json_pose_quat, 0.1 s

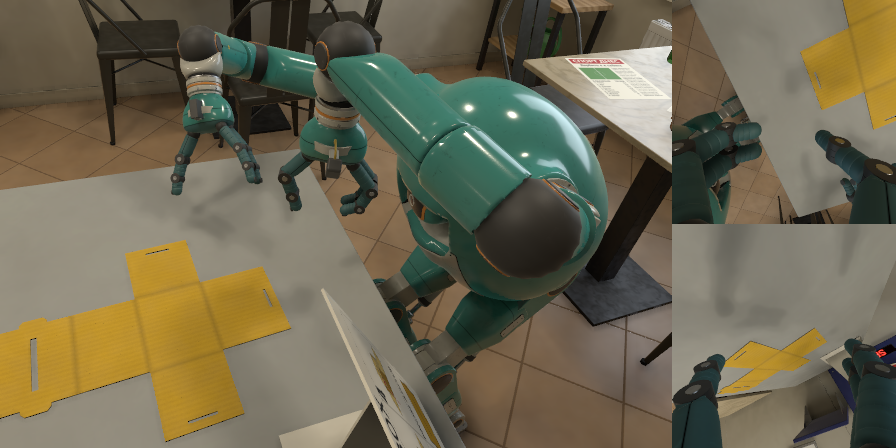R 516 -135 86, 15 68 -72, -78 53 33, 126, tips 0 -75 146, 12 74 147, -12 74 147. L 407 66 148, 5 0 -100, 86 -51 4, 55, tips 0 43 143, 12 -30 131, -12 -30 131. Base. Camera 699 589 639, -39 -65 -66, -89 46 8
{"right": {"position": [0.516, -0.135, 0.086], "rotation": [0.225, -0.379, 0.847, 0.298], "gripper": 0.126, "thumb": [0.000, -0.075, 0.146], "index": [0.012, 0.074, 0.147], "middle": [-0.012, 0.074, 0.147]}, "left": {"position": [0.407, 0.066, 0.148], "rotation": [0.012, 0.867, 0.497, 0.021], "gripper": 0.055, "thumb": [0.000, 0.043, 0.143], "index": [0.012, -0.030, 0.131], "middle": [-0.012, -0.030, 0.131]}, "base": [0.000, 0.000, 0.000]}

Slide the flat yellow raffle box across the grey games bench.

{"right": {"position": [0.545, -0.091, 0.081], "rotation": [0.179, -0.472, 0.824, 0.256]}, "left": {"position": [0.398, 0.068, 0.137], "rotation": [0.013, 0.816, 0.578, 0.024], "gripper": 0.041, "thumb": [0.000, 0.031, 0.129], "index": [0.012, -0.026, 0.130], "middle": [-0.012, -0.026, 0.130]}}
